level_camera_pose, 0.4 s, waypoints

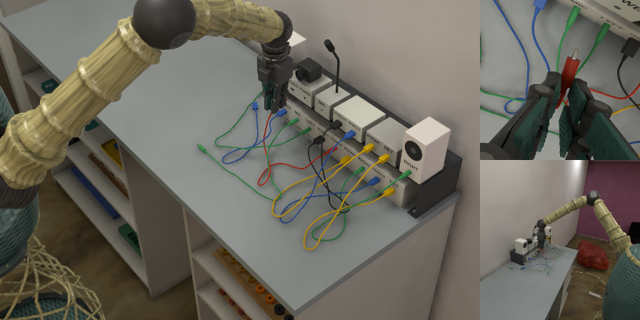R 41 1182 1477, 0 100 0, 74 0 -67, 11. Base. Camera 2202, -3 68 73, 100 4 0
R510796619500600500574500433011 B500500500

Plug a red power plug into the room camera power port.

R519799621499600499561500421000
